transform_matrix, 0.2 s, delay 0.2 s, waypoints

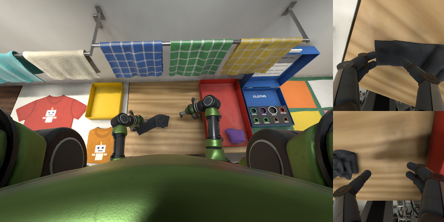R 380 -150 102, 0 9 -100, 0 -100 -9, 78, tips 0 -48 146, 12 48 146, -12 47 147. L 323 188 56, -1 1 -100, 45 -89 -1, 52, tips 0 35 145, 12 -34 147, -12 -34 147. Base. Head 0 69. Camera 87 0 956, 36 0 -93, 0 -100 0
right matrix: 1.000 -0.002 -0.002 0.380 -0.002 -0.996 0.087 -0.150 -0.003 -0.087 -0.996 0.102; gripper: 0.078; thumb: 0.000 -0.048 0.146; index: 0.012 0.048 0.146; middle: -0.012 0.047 0.147
left matrix: 0.891 0.455 -0.005 0.323 0.455 -0.891 0.011 0.188 0.000 -0.012 -1.000 0.056; gripper: 0.052; thumb: 0.000 0.035 0.145; index: 0.012 -0.034 0.147; middle: -0.012 -0.034 0.147
base: 0.000 0.000 0.000
head: 0.001 1.199

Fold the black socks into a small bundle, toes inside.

right matrix: 1.000 -0.002 -0.005 0.379 -0.001 -0.996 0.089 -0.150 -0.006 -0.089 -0.996 0.102; index: 0.012 0.047 0.147
left matrix: 0.892 0.452 -0.006 0.323 0.452 -0.892 0.017 0.188 0.002 -0.018 -1.000 0.053; thumb: 0.000 0.036 0.145
head: 0.002 1.197
